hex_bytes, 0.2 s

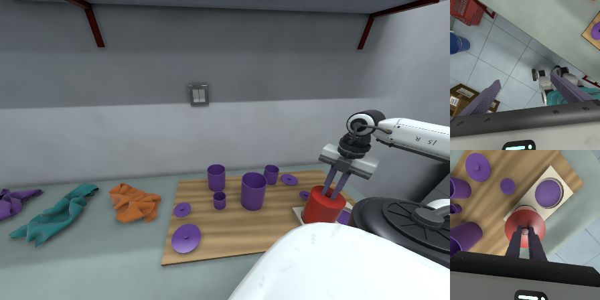R 363 398 371, 0 100 0, 66 0 -75, 16. L -394 168 -134, 0 100 0, 68 0 74, 128. Base. Head -47 31. Camera 580, 0 51 86, 100 0 0

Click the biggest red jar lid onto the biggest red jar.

7FC7FB885800800800FFF800800800800800800000800800800800800
